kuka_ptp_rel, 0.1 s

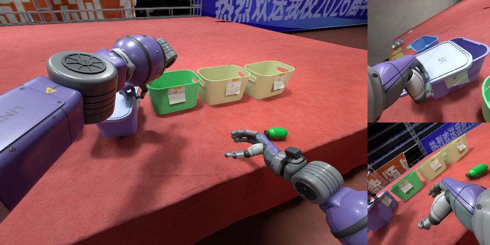R joints 60 44 -47 106 -137 24 -95, 571 -44 97, 16 91 -39, 98 -17 0, 80, tips 15 -1 124, 21 94 125, 4 94 125, -13 95 122. L joints 122 13 -111 27 68 -101 126, 668 340 150, 12 17 -98, 38 -92 -11, 1, tips 17 -35 107, 19 -57 108, 6 -45 62, -10 -43 56. Torso joints 386. Camera 184 21 476, 76 19 -63, 24 -97 0

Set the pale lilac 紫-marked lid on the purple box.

L: PTP_REL {A1 -0.09, A2 -0.18, A3 -0.16, A4 -0.23, A5 -0.24, A6 -0.08, A7 -0.29}
L: GRIP(0.0)
